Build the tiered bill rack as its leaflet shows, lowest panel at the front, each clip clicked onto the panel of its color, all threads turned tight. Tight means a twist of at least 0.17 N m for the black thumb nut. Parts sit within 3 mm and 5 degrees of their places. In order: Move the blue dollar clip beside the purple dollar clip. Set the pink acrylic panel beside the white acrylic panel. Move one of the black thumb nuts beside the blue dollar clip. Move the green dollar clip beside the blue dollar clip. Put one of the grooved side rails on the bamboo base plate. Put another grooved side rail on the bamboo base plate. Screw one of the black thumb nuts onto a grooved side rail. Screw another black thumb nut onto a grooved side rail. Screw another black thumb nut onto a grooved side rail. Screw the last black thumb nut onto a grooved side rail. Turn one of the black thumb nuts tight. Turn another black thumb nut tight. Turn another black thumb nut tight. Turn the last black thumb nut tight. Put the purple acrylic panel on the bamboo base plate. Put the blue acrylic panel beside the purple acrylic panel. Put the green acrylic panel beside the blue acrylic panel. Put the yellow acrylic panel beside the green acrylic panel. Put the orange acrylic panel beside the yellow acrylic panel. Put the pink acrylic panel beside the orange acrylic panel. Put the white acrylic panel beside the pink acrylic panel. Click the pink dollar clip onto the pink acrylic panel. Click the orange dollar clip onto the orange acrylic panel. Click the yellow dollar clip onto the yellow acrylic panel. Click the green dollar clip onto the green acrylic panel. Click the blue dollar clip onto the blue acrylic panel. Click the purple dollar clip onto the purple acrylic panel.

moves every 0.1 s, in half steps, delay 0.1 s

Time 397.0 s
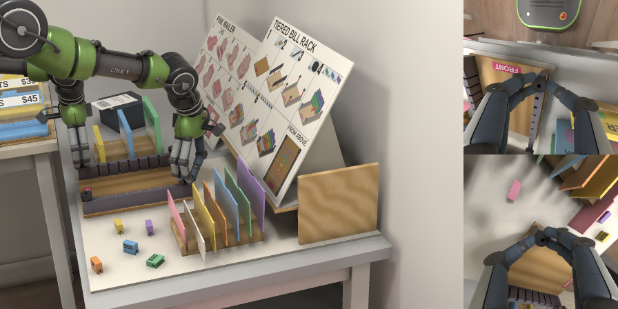C524 R469656575486597482440477423013t500485644i512514646m488515646e403558528 L404656603501597477491523597013t500516644i512486646m488486646e320579599

L500498500502596498500t500478490i500520492m500517493
L500498500500556498500t500483493i500516494m500513495
Lt500484494i500515494m500512495
hold
R498496498
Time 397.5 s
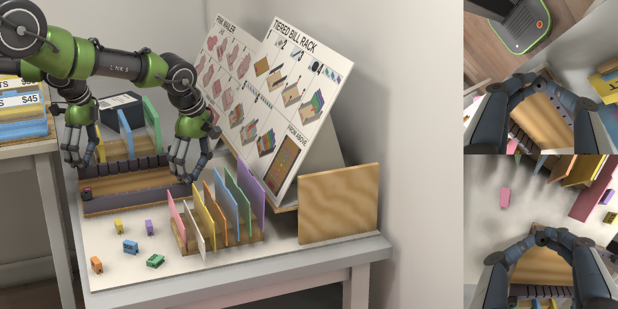C524 R469656576484597484431477431013t500485644i512514646m488515646e403558528 L404656603490597479542523588014t500516645i512485647m488486646e318579599

hold
Rt500512495i500490496m500489496 Lt500491497i500508497m500506497
Rt500499500i500499500m500499500 Lt500500499i500501500m500501500
Rt500499500i500501500m500501500 Lt500502500i500499500m500499500
Rt500498500i500503500m500503500 Lt500503500i500497500m500497500
Rt500498500i500504500m500504500 Lt500503500i500496500m500496500
Rt500495500i500507500m500506500 Lt500505500i500494500m500494500
Rt500495500i500507499m500505499 Lt500504500i500494499m500494500
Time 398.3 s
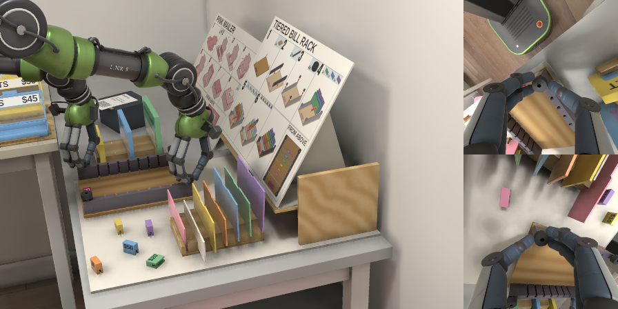C524 R469655576484597484431477431020t500481645i512517647m488519647e403558528 L404656603490597479542523588021t500520645i512481647m488482646e318579599

Ri500505500 Li500496499m500496500
Ri500502500m500501500 Li500499500
hold
R496498500500486500500 L498498500502480500500
R496498500500458500500 L496498500502446500500
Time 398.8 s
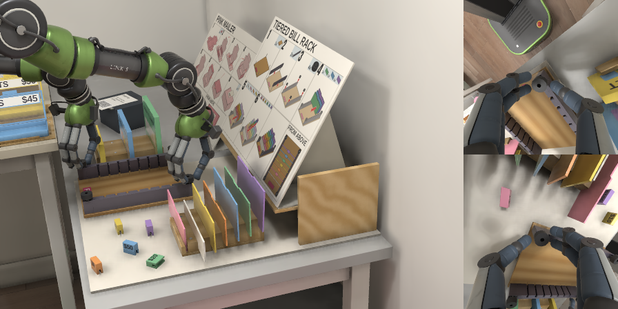C524 R469655576484597484432477430030t500476645i512523647m488523647e403558528 L404656603490597479539523589029t500524645i512477647m488478646e318579599

R494498499500426500500t500500501 L494500499500408500500t500500501
R494498499500404500500 L494500499500380500500
R494498501502392500500 L494500499500364500500
R494498501502386500500 L492498497502358500500
R494498499502384500500 L492498497502356502500
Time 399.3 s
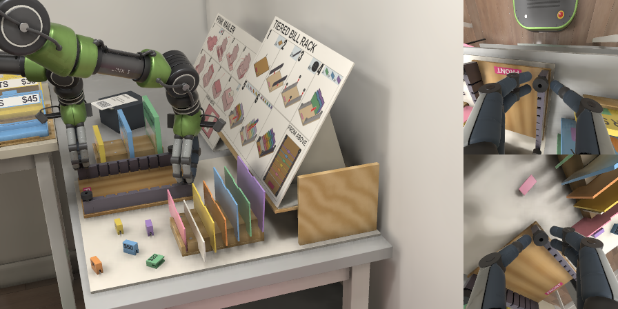C524 R469655576498597477492477403030t500476646i512523647m488523647e405556528 L404656603510597479458523588029t500524646i512478647m488478646e321579599

R494498497502384500500 L495498495502356502500
R494496497502390500500 L497498496500358502500
R494498497502400500500 L497500496500358500500
R494496497500424500500 L497500496500364500500
R496496498500456500500 L497498496500374502500
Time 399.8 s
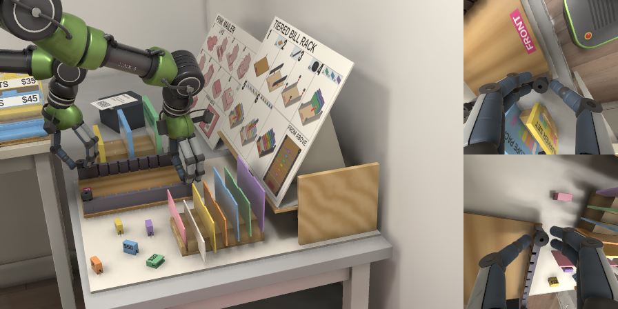C524 R468656576514597482559478423030t500476646i512523647m488523647e409552531 L403656602522597496404523514029t500524646i512478647m488478646e323579599

L497498496500404502500
L498498498500444502500
hold
hold
L498498500
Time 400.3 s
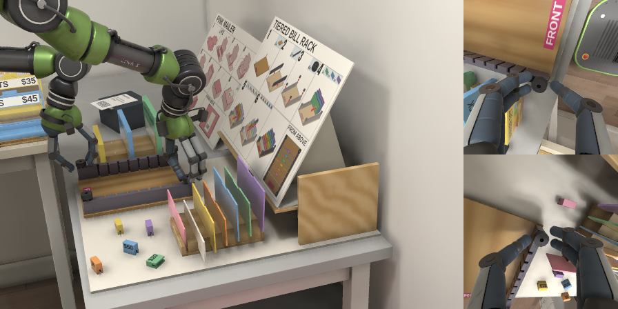C524 R468656576516597484569478431030t500476646i512523647m488523647e412549532 L403656602520598508410521463029t500524646i512478647m488478646e324579600

hold
Rt500506500i500495500m500495500 Lt500494500i500505500m500504500
hold
Rt500506500i500495500m500494500 Lt500494500i500505500
Rt500506500i500495500m500494500 Lt500494500i500505500m500504501
Rt500501499i500495500m500494500 Lt500499500i500505500m500504501
Ri500495500m500499499 Li500501499m500505500
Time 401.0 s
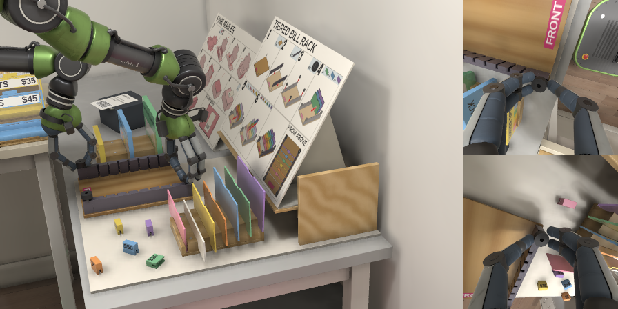C524 R468655576516597484569478431019t500481646i512517647m488518647e412549532 L403656602520598508410522463019t500518646i512482647m488482646e323579599

Rt500500499i500495500m500500499 Lt500500499i500500499m500506499
Rt500508498i500497499m500494498 Lt500488495i500508497m500507497
Rt500518494i500491496m500487496 Lt500478490i500516494m500513494
Rt500522491i500487494m500483494 Lt500481492i500514495m500512495
R496496498500516500500 L500498500500518498500t500481492i500514495m500513495
